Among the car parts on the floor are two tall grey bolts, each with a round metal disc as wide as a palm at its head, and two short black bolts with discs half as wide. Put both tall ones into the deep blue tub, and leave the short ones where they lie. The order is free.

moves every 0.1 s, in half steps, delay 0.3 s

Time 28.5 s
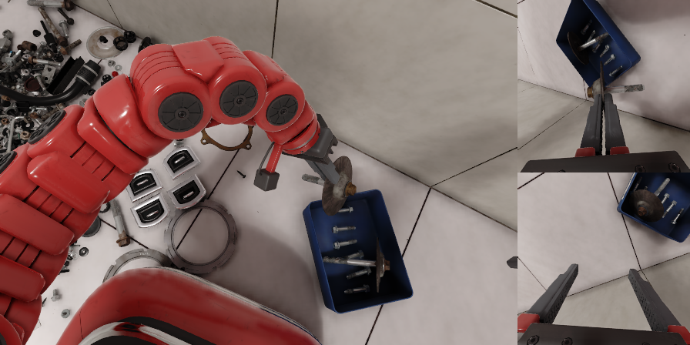C573 R602618242508600505448500586080e581559193 L537632285550584480426554539003e458576277

L532492470
hold
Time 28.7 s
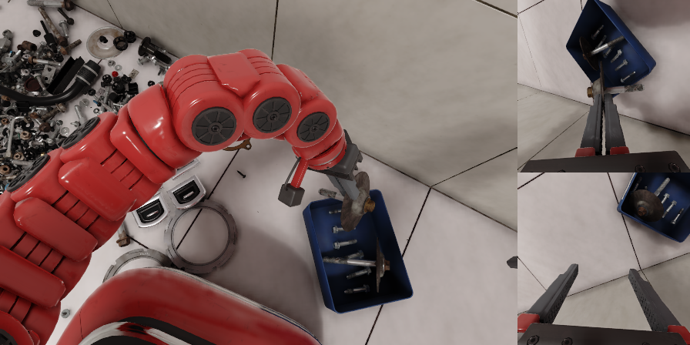C573 R602618242508600505448500586080e581559193 L544632279549584477426554540003e466577275

L505496493499500498500
L501496497
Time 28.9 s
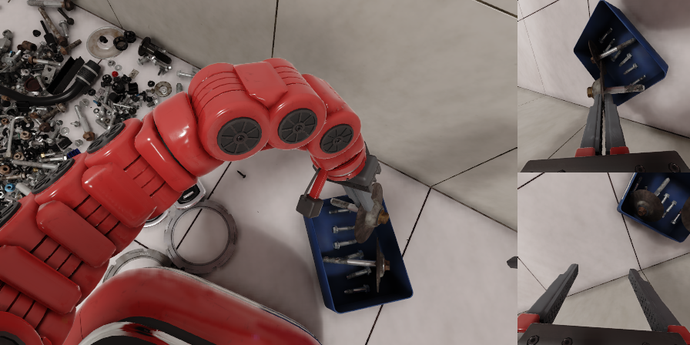C573 R602618242508600505448500586080e581559193 L549631274548584474426554541003e471577274

hold
L500494500499500498500
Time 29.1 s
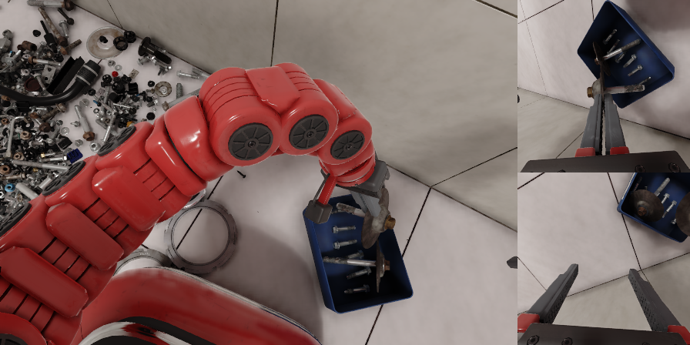C573 R602618242508600505448500586080e581559193 L551631273548584474426554541003e472577273

hold
hold
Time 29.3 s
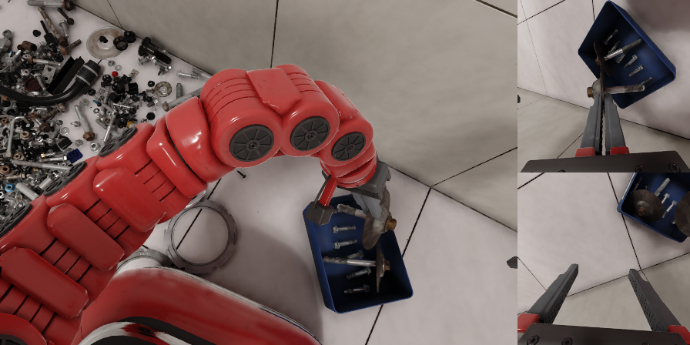C573 R602618242508600505448500586080e581559193 L551631272548584474427554541003e473577273

L498512501
L498532501
L498562501499500498500
L500582500
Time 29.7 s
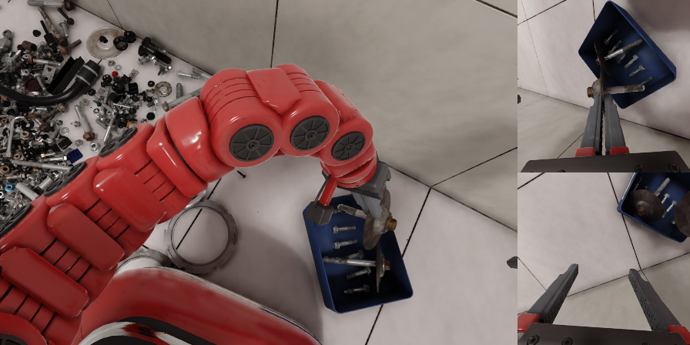C573 R602618242508600505448500586080e581559193 L552631272548584474427555540003e473577273

L500594500
L499600498
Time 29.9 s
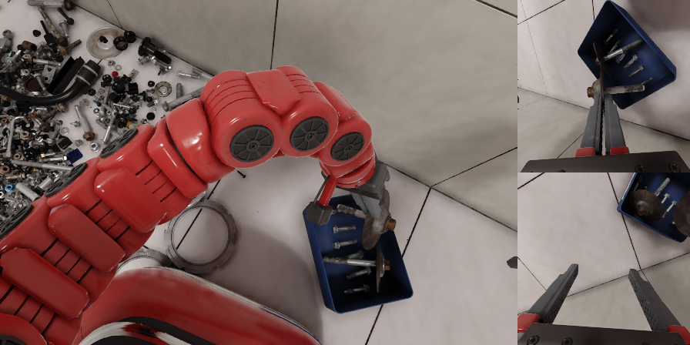C573 R602618242508600505448500586080e581559193 L551633272548584473427555540003e473578273

L500590500
L498574496
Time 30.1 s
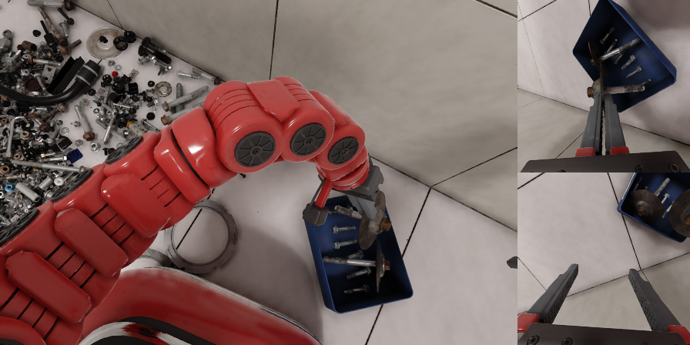C573 R602618242508600505448500586080e581559193 L552639273548583473427555540003e473581271

L497554499
L497538499
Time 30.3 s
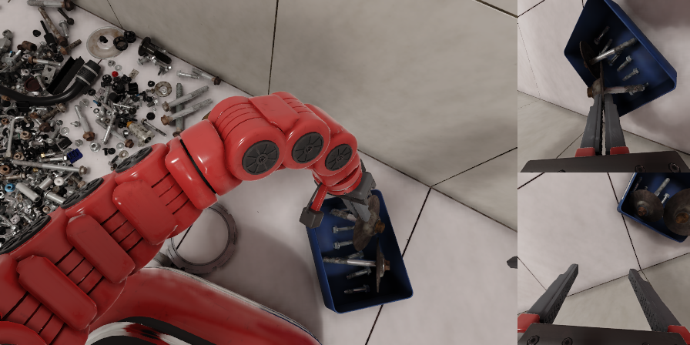C573 R602618242508600505448500586080e581559193 L552646273549583473427555540003e474584269

L497528499
L499520498
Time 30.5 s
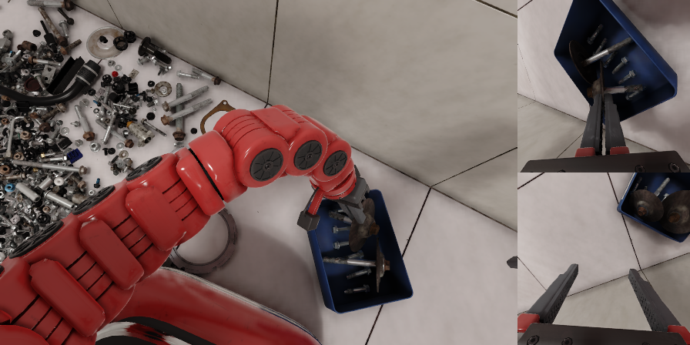C573 R602618242508600505448500586080e581559193 L552653273548583473427555540003e476586268

L499512498
L499506498499500498500
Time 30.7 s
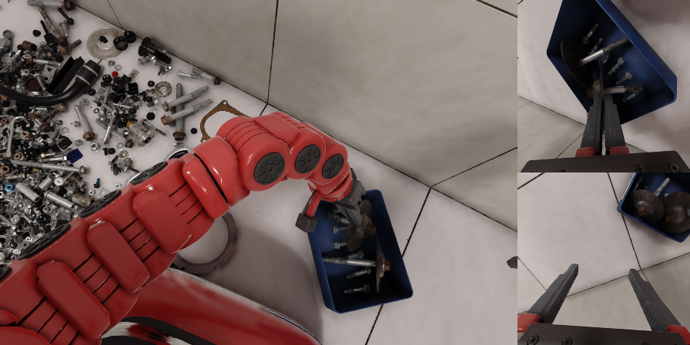C573 R602618242508600505448500586080e581559193 L552657273548583473427555540003e477588267

hold
L498498501
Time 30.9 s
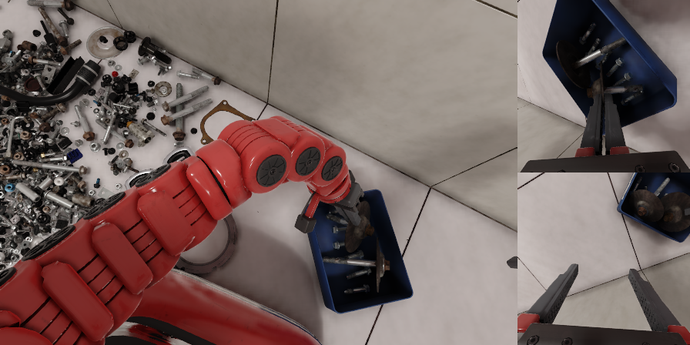C573 R602618242508600505448500586080e581559193 L552659273548583473427555540003e477588266

hold
hold
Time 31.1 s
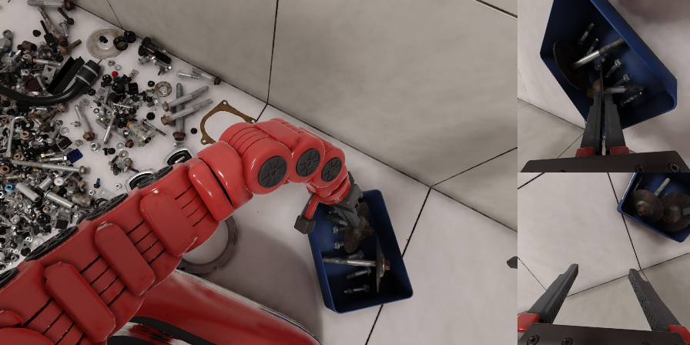C573 R602618242508600505448500586080e581559193 L552660272548583473427555540003e478589266

L500498500500500500523
hold
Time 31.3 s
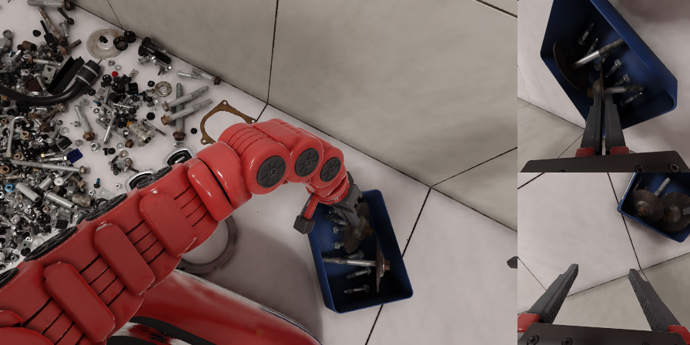C573 R602618242508600505448500586080e581559193 L552660272549583473427556540003e477589266

hold
hold
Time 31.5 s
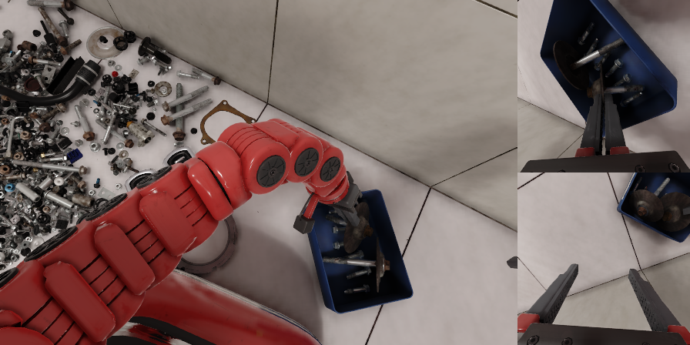C573 R602618242508600505448500586080e581559193 L552660272549583473427556540003e477589266

L500498500
hold
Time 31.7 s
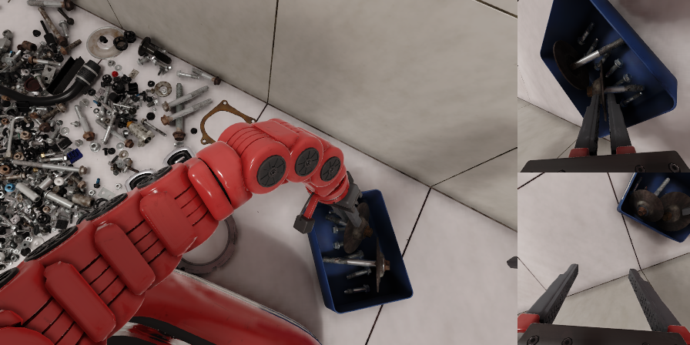C573 R602618242508600505448500586080e581559193 L552660272549583473427556540018e478589266

L498496501
L493486504
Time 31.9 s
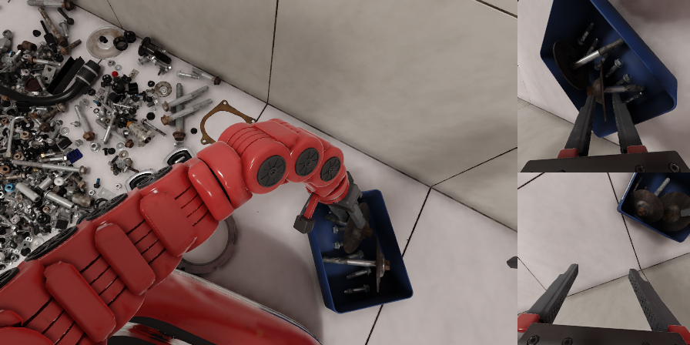C573 R602618242508600505448500586080e581559193 L552660272549583473427556540026e478589266

L486472507
L477454512
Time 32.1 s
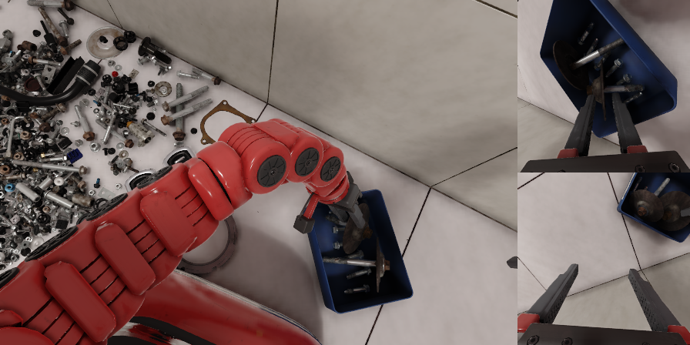C573 R602618242508600505448500586080e581559193 L552660272549583473427556540026e478589266

L471438514500500500540e461474524
L471416517500500500540
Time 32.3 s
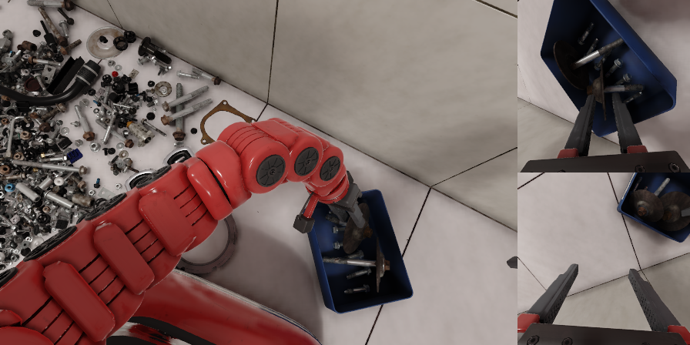C573 R602618242508600505448500586080e581559193 L551659273549583473427556540026e477589266

L471400514500500500540
L472384516500500500537
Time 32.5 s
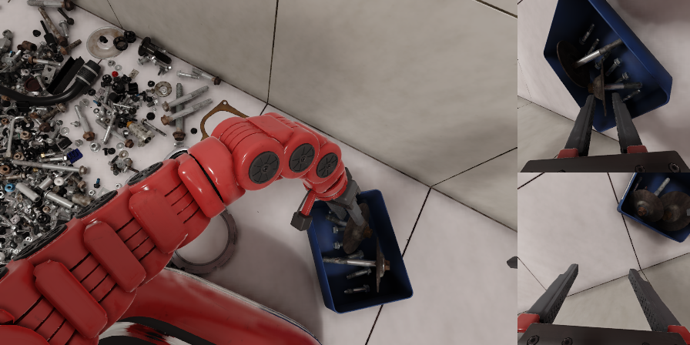C573 R602618242508600505448500586080e581559193 L550656274549583473427556540026e475588267

L470380515
L471386513
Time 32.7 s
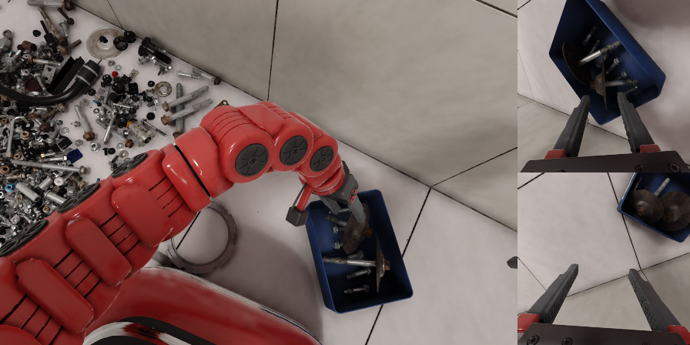C573 R602618242508600505448500586080e581559193 L547651275549583474427555540050e472586269

L473400514
L478420509
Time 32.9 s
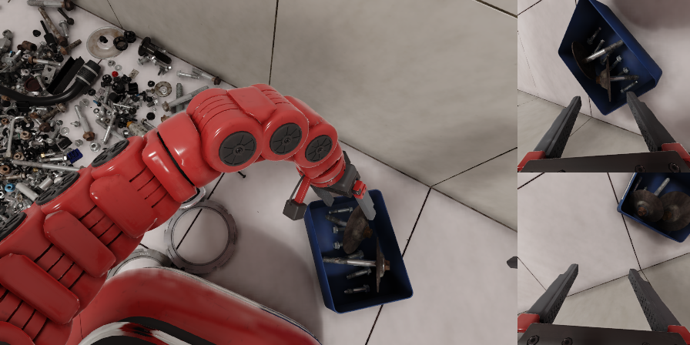C573 R602618242508600505448500586080e581559193 L545642276549583474427555540078e468583272

L486440507
L491462505
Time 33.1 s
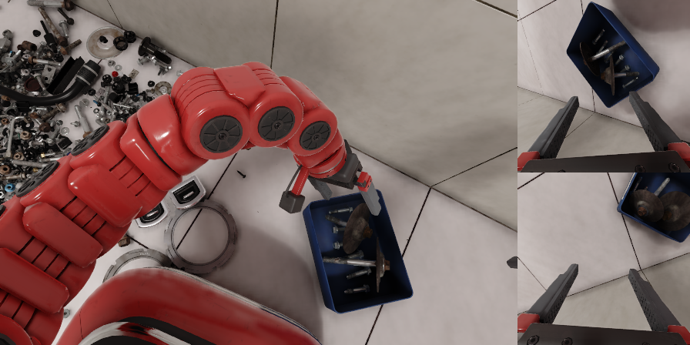C573 R602618242508600505448500586080e581559193 L543633277549584474427555540080e465579274

hold
hold
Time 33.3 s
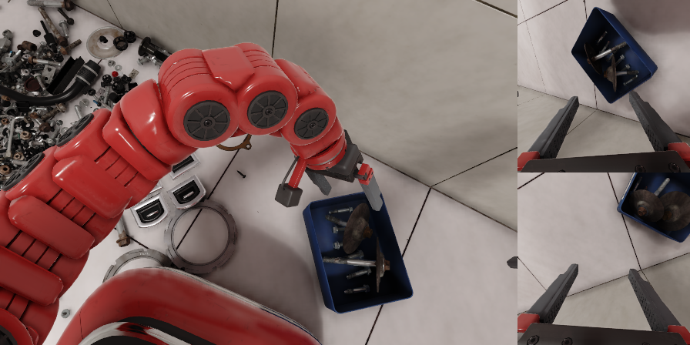C573 R602618242508600505448500586080e581559193 L541627278549583474427555540080e463576276

hold
hold
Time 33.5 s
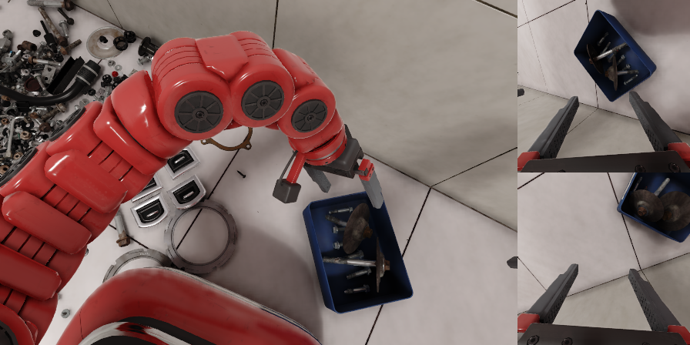C573 R602618242508600505448500586080e581559193 L541625278548583474427555540080e462574277

hold
hold
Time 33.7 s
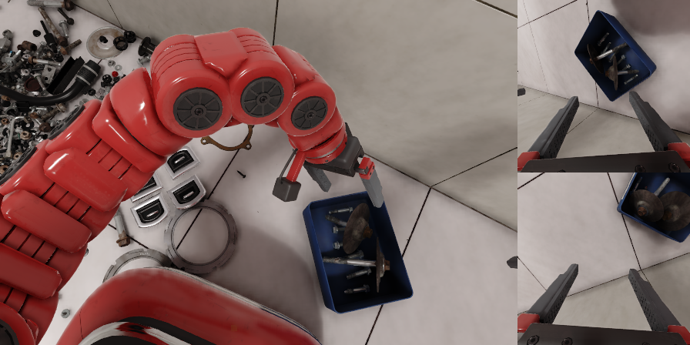C573 R602618242508600505448500586080e581559193 L541624278548583473427555540080e462574278

hold
hold
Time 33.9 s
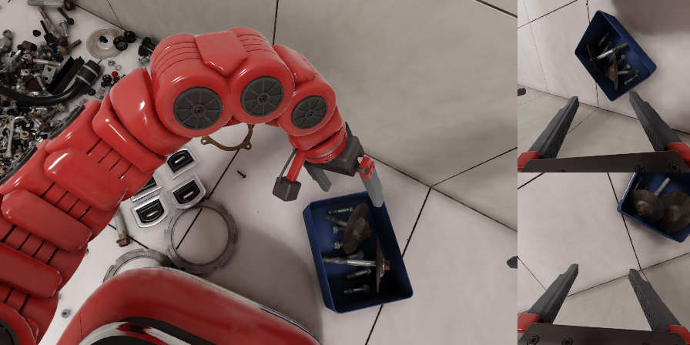C573 R602618242508600505448500586080e581559193 L541624278548583473427555540080e462574278

hold
hold
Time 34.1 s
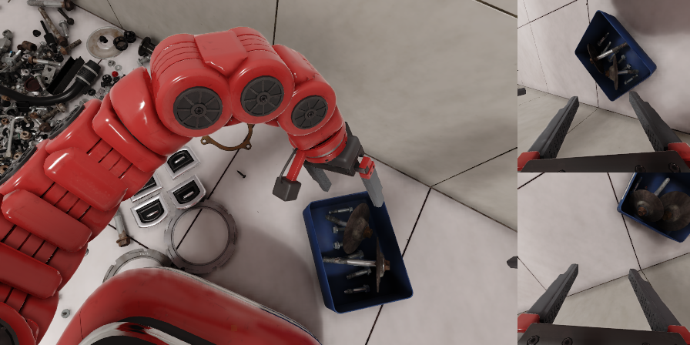C573 R602618242508600505448500586080e581559193 L541624278548583473427555540080e462574278

hold
hold
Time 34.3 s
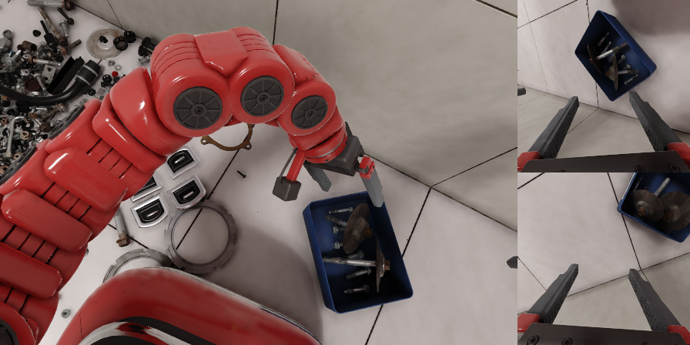C573 R602618242508600505448500586080e581559193 L541624278548583473427555540080e462574278

done
